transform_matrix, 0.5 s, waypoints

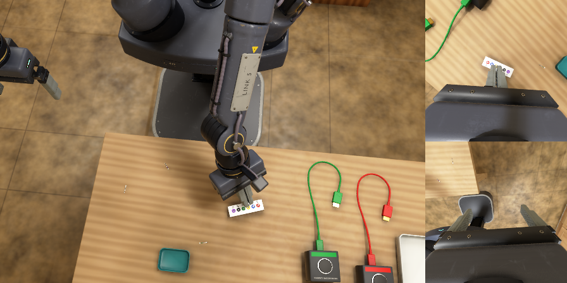R 399 -320 1034, 0 0 -100, 0 -100 0, 110. L 538 148 851, 37 30 -88, 62 -79 -1, 2. Camera 709 87 1672, -35 -4 -94, -10 99 0
right matrix: 1.000 0.000 -0.002 0.399 0.000 -1.000 0.001 -0.320 -0.002 -0.001 -1.000 1.034; gripper: 0.110
left matrix: 0.698 0.615 0.367 0.538 0.538 -0.788 0.298 0.148 0.473 -0.011 -0.881 0.851; gripper: 0.002

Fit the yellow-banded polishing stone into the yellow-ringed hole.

right matrix: 1.000 0.000 -0.001 0.399 0.000 -1.000 0.000 -0.321 -0.001 0.000 -1.000 1.033
left matrix: 0.698 0.616 0.366 0.539 0.539 -0.788 0.298 0.148 0.472 -0.011 -0.882 0.842; gripper: 0.000
